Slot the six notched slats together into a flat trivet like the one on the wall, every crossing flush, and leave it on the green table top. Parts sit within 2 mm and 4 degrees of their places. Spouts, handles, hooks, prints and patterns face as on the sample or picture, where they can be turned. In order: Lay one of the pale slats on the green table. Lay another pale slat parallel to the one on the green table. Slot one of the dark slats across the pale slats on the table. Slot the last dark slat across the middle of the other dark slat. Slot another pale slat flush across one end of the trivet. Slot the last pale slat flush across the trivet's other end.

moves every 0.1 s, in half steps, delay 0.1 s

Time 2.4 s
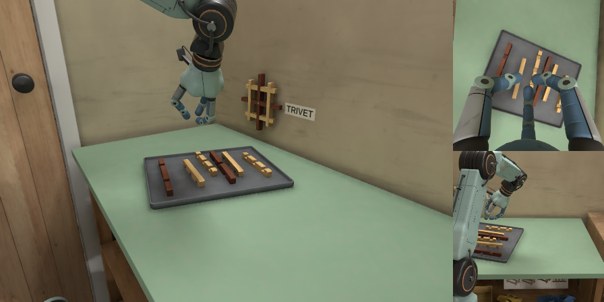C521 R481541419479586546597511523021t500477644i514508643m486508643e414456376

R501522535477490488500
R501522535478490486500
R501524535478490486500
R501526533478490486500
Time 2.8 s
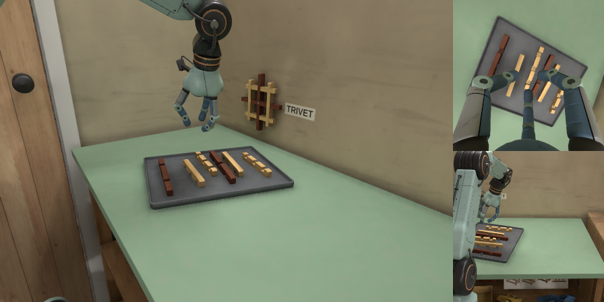C521 R481547426484595528596507529036t500473647i523513646m477513646e414458382

R501528531478492485500
R500532528478490485500
R498534528480490487500
R500538528480490485500
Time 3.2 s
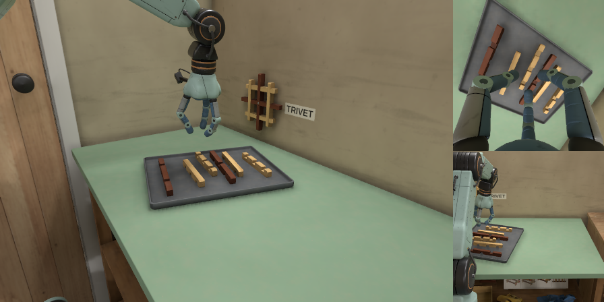C521 R482553432493599512594503535037t500473647i523513646m477513646e413460388

R500540528484492487500
R500538526487496490500
R501534520493498495500
R500526514496498497500
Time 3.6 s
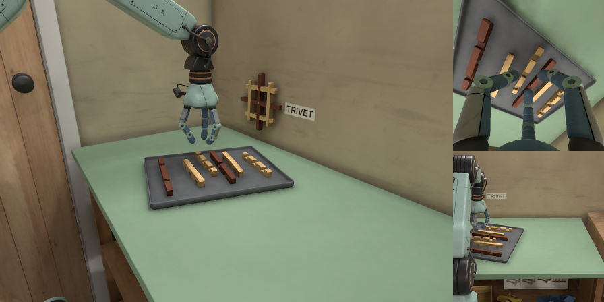C521 R482562438501600500592499539037t500473647i523513646m477513646e414464395

R501516508
R499508504
hold
hold
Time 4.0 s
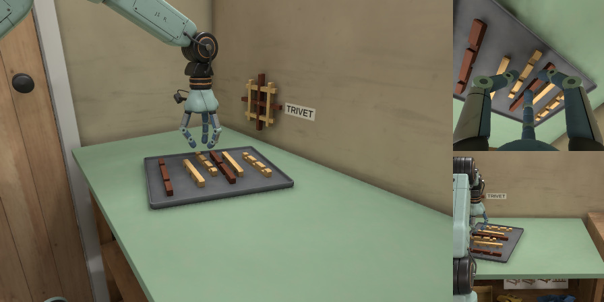C521 R482565440501600499592499540037t500473647i523513646m477513646e415466397

R500500500
R502510498502500500500
R504522499
R505528497502500500500
R503528496502498500500
